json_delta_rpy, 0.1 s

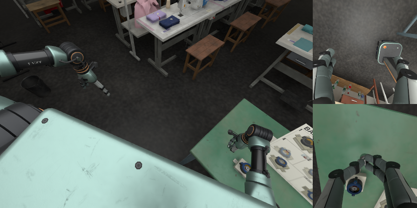R 446 -317 895, 0 1 -100, 97 -23 0, 0, tips 0 -9 145, 12 7 146, -12 8 147. L 377 493 1110, 0 0 -100, 0 -100 0, 126, tips 0 75 145, 12 -74 147, -12 -74 147. Base. Camera 114 28 1689, 46 19 -87, 39 -92 0

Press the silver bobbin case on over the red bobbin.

{"right": {"position": {"x": -14.6, "y": -22.4, "z": -0.9}, "rotation": {"roll": 0.3, "pitch": -0.1, "yaw": -2.6}, "middle": {"middle_x": 0.0, "middle_y": 1.1, "middle_z": -0.7}}, "left": {"position": {"x": 0.0, "y": -0.4, "z": 0.2}}}
